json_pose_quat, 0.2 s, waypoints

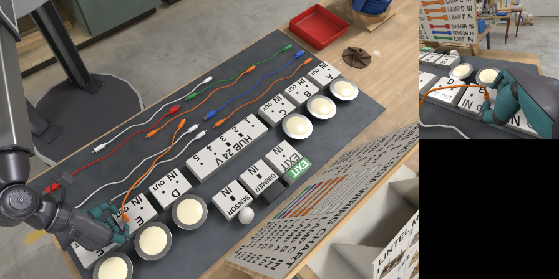R 726 -416 61, 15 62 -77, 91 -39 -14, 14, tips 17 24 104, 17 71 105, 7 35 81, -8 31 76, -18 31 67. Base. Camera 984 -482 769, -22 44 -87, 89 46 1
{"arm": {"position": [0.726, -0.416, 0.061], "rotation": [0.237, -0.797, -0.500, -0.242], "gripper": 0.014, "thumb": [0.017, 0.024, 0.104], "index": [0.017, 0.071, 0.105], "middle": [0.007, 0.035, 0.081], "ring": [-0.008, 0.031, 0.076], "little": [-0.018, 0.031, 0.067]}, "base": [0.000, 0.000, 0.000]}

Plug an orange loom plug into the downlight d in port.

{"arm": {"position": [0.706, -0.424, 0.088], "gripper": 0.027, "thumb": [0.016, 0.014, 0.109], "index": [0.016, 0.081, 0.109], "middle": [0.006, 0.036, 0.084], "ring": [-0.008, 0.031, 0.077], "little": [-0.018, 0.033, 0.071]}}
